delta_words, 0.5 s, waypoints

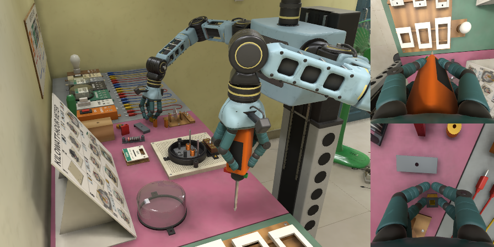R -165 580 1231, -19 97 -16, -65 0 76, 1, tips 19 -11 129, 19 6 127, -19 17 131, -19 -17 131. L 106 354 545, 0 100 0, -97 0 -26, 19, tips 19 18 130, 19 -18 130, -19 -17 130, -19 17 130. Base. Camera 612, -1 45 89, 100 1 0

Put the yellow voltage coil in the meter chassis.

R right 24 up 67 near 57 cw 4 close 1t500500500i500500500m500490497r500511497 L up 1 close 15t499473486i503543467m503542470r503457468 B500500500
